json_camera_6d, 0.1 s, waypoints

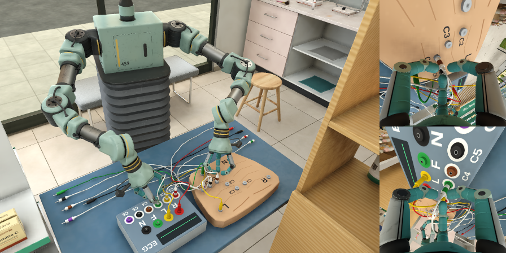R -119 250 1025, 42 78 46, -23 -40 89, 20, tips 0 -18 133, 15 8 133, -16 9 133. L 111 186 1142, -6 98 17, 84 14 -52, 19, tips 0 19 133, 15 -8 132, -15 -9 132. Base. Camera 929, 4 -79 -61
{"right": {"position": [-0.119, 0.250, 1.025], "rotation": [-0.876, 0.482, -0.013, -0.233, -0.401, 0.886], "gripper": 0.020, "thumb": [0.000, -0.018, 0.133], "index": [0.015, 0.008, 0.133], "middle": [-0.016, 0.009, 0.133]}, "left": {"position": [0.111, 0.186, 1.142], "rotation": [0.537, -0.107, 0.837, 0.842, 0.140, -0.522], "gripper": 0.019, "thumb": [0.000, 0.019, 0.133], "index": [0.015, -0.008, 0.132], "middle": [-0.015, -0.009, 0.132]}, "base": [0.000, 0.000, 0.000]}

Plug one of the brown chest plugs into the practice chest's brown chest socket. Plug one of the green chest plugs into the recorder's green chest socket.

{"right": {"position": [-0.126, 0.240, 1.020], "rotation": [-0.876, 0.482, -0.018, -0.239, -0.400, 0.885], "gripper": 0.021, "thumb": [0.000, -0.019, 0.132], "index": [0.016, 0.009, 0.133], "middle": [-0.016, 0.009, 0.133]}, "left": {"position": [0.113, 0.174, 1.142], "rotation": [0.539, -0.108, 0.836, 0.840, 0.144, -0.523], "gripper": 0.021, "thumb": [0.000, 0.019, 0.133], "index": [0.016, -0.009, 0.132], "middle": [-0.019, -0.010, 0.133]}, "base": [0.000, 0.000, 0.000]}
